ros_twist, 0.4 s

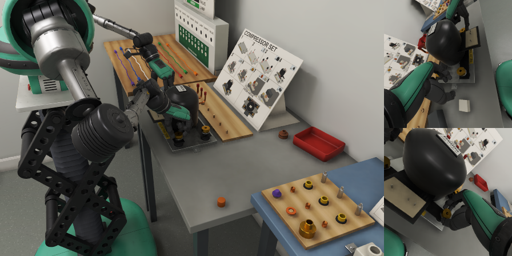R 338 -150 860, 0 0 -100, 99 13 0, 23, tips 15 28 125, 24 64 126, 6 67 126, -10 40 66, -22 39 60. L 361 110 886, 0 0 -100, -49 87 0, 31, tips 15 -24 124, 23 -70 126, 6 -70 125, -10 -40 66, -21 -39 59. Base. Camera 52 -1032 1485, 30 78 -55, 93 -36 -1

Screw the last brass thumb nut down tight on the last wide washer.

right_twist: {linear: {x: 0.001, y: -0.001, z: 0.000}, angular: {x: 0.00, y: 0.00, z: -0.65}}
right_gripper: {position: 0.005}
right_thumb: {thumb_x: 0.004, thumb_y: 0.051, thumb_z: -0.021}
right_index: {index_x: -0.005, index_y: -0.033, index_z: -0.012}
right_middle: {middle_x: -0.002, middle_y: -0.018, middle_z: -0.014}
right_ring: {ring_x: 0.002, ring_y: 0.000, ring_z: -0.007}
right_little: {little_x: 0.002, little_y: 0.001, little_z: -0.009}
left_twist: {linear: {x: 0.000, y: 0.000, z: 0.000}, angular: {x: 0.00, y: 0.00, z: 0.00}}
left_gripper: {position: 0.031}
left_thumb: {thumb_x: 0.000, thumb_y: 0.000, thumb_z: 0.000}
left_index: {index_x: 0.000, index_y: 0.000, index_z: 0.000}
left_middle: {middle_x: 0.000, middle_y: 0.000, middle_z: 0.000}
left_ring: {ring_x: 0.000, ring_y: 0.000, ring_z: 0.000}
left_little: {little_x: 0.000, little_y: 0.000, little_z: 0.000}
cmd_vel: {linear: {x: 0.000, y: 0.000}, angular: {z: 0.000}}
